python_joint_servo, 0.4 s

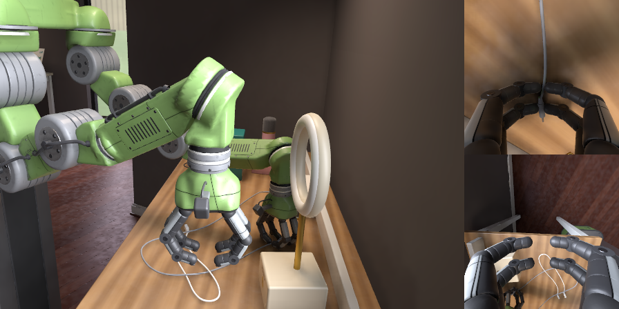R joints 25 12 93 13 107 163 -102, 513 -401 965, 0 0 -100, -100 -7 0, 24, tips 19 -20 131, 18 20 131, -18 20 130, -18 -19 131. L joints -18 53 -5 49 140 119 111, 645 12 757, 0 0 -100, -68 73 -1, 4, tips 18 11 130, 18 -9 130, -18 -11 131, -18 11 131. Torso joints 609. Base. Camera 583 -898 1292, -7 95 -30, 100 9 4
right.servo_j([0.439, 0.211, 1.616, 0.229, 1.865, 2.839, -1.786])
right.gripper.move(0.024)
right.move_thumb(0.019, -0.020, 0.131)
right.move_index(0.018, 0.020, 0.131)
right.move_middle(-0.018, 0.020, 0.130)
right.move_ring(-0.018, -0.019, 0.131)
left.servo_j([-0.315, 0.928, -0.088, 0.855, 2.439, 2.081, 1.932])
left.gripper.move(0.004)
left.move_thumb(0.018, 0.011, 0.130)
left.move_index(0.018, -0.009, 0.130)
left.move_middle(-0.018, -0.011, 0.131)
left.move_ring(-0.018, 0.011, 0.131)
torso.move(0.609)
base.move(0.000, 0.000, 0.000)

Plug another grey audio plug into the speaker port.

right.servo_j([0.439, 0.213, 1.615, 0.229, 1.865, 2.839, -1.786])
right.move_thumb(0.019, -0.021, 0.130)
right.move_middle(-0.018, 0.020, 0.131)
right.move_ring(-0.018, -0.020, 0.131)
left.servo_j([-0.315, 0.929, -0.091, 0.850, 2.443, 2.075, 1.934])
left.gripper.move(0.000)
left.move_thumb(0.018, 0.006, 0.130)
left.move_index(0.018, -0.002, 0.130)
left.move_middle(-0.018, -0.012, 0.131)
left.move_ring(-0.018, 0.013, 0.130)
